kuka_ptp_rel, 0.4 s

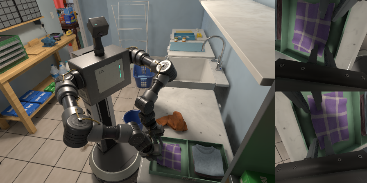R joints 93 24 -114 92 -41 -2 33, 603 -97 885, 23 38 -90, 78 49 40, 18. L joints 97 -9 -118 90 -67 -19 129, 554 -20 885, 44 3 -90, -78 -49 -40, 19. Torso joints 744. Base. Camera 902 -519 1713, -58 57 -58, 72 69 -4

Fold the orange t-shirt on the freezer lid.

R: PTP_REL {A1 1.97, A2 0.05, A3 -0.87, A4 1.19, A5 -1.60, A6 2.02, A7 2.05}
R: GRIP(22.3)
L: PTP_REL {A1 0.69, A2 0.69, A3 1.76, A4 1.24, A5 -0.26, A6 1.83, A7 0.44}
L: GRIP(22.6)
SET_torso({t1 0.9})
